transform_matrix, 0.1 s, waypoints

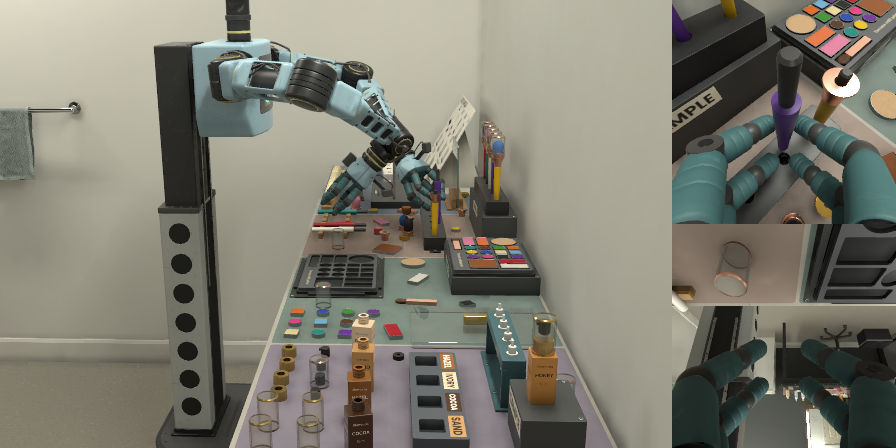R 302 -219 950, -70 -1 -72, 2 -100 0, 27, tips 19 -21 131, 19 22 131, -19 21 131, -19 -22 131. L 553 -98 925, 52 -51 -68, -70 -71 1, 12, tips 19 14 131, 19 -14 131, -19 -12 130, -19 13 131. Base. Camera 450 -2092 1424, -7 96 -27, 100 7 -2
right matrix: 0.717 0.016 -0.697 0.302 0.011 -1.000 -0.011 -0.219 -0.697 0.000 -0.717 0.950; gripper: 0.027; thumb: 0.019 -0.021 0.131; index: 0.019 0.022 0.131; middle: -0.019 0.021 0.131; ring: -0.019 -0.022 0.131
left matrix: 0.491 -0.701 0.517 0.553 -0.476 -0.713 -0.514 -0.098 0.729 0.006 -0.684 0.925; gripper: 0.012; thumb: 0.019 0.014 0.131; index: 0.019 -0.014 0.131; middle: -0.019 -0.012 0.130; ring: -0.019 0.013 0.131
base: 0.000 0.000 0.000

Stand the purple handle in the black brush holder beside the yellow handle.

right matrix: 0.718 0.023 -0.695 0.302 0.016 -1.000 -0.016 -0.219 -0.696 0.000 -0.718 0.950; gripper: 0.026; thumb: 0.019 -0.020 0.130; index: 0.019 0.021 0.131; middle: -0.019 0.022 0.131
left matrix: 0.494 -0.697 0.519 0.546 -0.480 -0.717 -0.506 -0.093 0.725 0.001 -0.689 0.922; gripper: 0.008; thumb: 0.019 0.012 0.130; index: 0.019 -0.012 0.130; middle: -0.019 -0.011 0.130
